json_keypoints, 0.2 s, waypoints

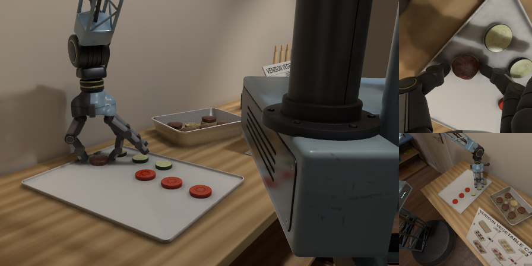R 608 559 31, 1 -2 -100, 17 -99 2, 54, tips 0 -40 176, 30 124 158, 0 37 178, -30 124 157. Camera -339 305 398, 95 -2 -31, -2 -100 2
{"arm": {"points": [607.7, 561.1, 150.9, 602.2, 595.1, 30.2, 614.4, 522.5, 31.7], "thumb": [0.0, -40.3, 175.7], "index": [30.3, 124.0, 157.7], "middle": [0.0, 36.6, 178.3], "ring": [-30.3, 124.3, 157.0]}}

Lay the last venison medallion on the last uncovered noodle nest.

{"arm": {"points": [607.4, 560.2, 148.7, 603.7, 584.8, 28.3, 612.6, 531.2, 29.3], "thumb": [0.0, -36.7, 175.7], "index": [30.3, 123.6, 157.7], "middle": [0.0, 33.3, 177.8], "ring": [-30.3, 122.8, 158.4]}}
